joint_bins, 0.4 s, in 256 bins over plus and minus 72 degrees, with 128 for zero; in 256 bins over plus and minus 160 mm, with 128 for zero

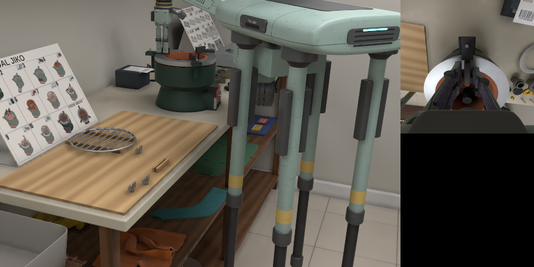R joints 33 112 -67 86 113 -113 12, 698 121 217, 0 0 -100, 77 -64 0, 24. Torso joints 601. Base. Camera -1120 942 606, 82 -45 -35, -47 -88 3

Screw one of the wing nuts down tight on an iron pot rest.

127 130 129 125 129 126 127 50 128 128 128 128
